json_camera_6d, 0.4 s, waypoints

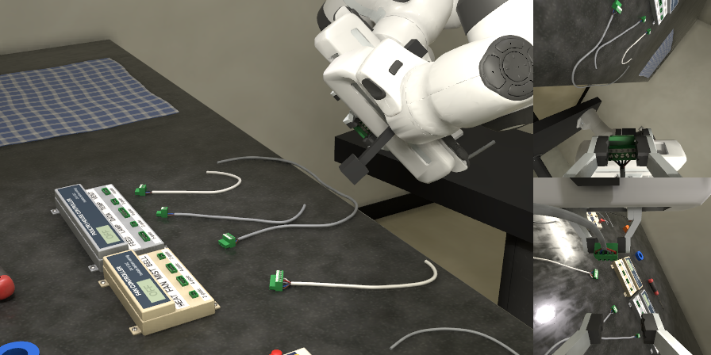R 123 -106 1139, -53 68 -51, -70 -69 -20, 36. L 129 -64 1058, -44 17 88, -69 -69 -21, 24. Camera 598, -2 -91 -42
{"right": {"position": [0.123, -0.106, 1.139], "rotation": [0.487, -0.250, -0.837, -0.695, -0.691, -0.198], "gripper": 0.036}, "left": {"position": [0.129, -0.064, 1.058], "rotation": [-0.571, 0.705, -0.421, -0.694, -0.688, -0.211], "gripper": 0.024}}

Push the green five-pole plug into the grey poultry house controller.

{"right": {"position": [0.149, -0.094, 1.086], "rotation": [0.499, -0.254, -0.828, -0.694, -0.690, -0.207], "gripper": 0.036}, "left": {"position": [0.129, -0.064, 1.058], "rotation": [-0.571, 0.705, -0.420, -0.694, -0.688, -0.211], "gripper": 0.000}}
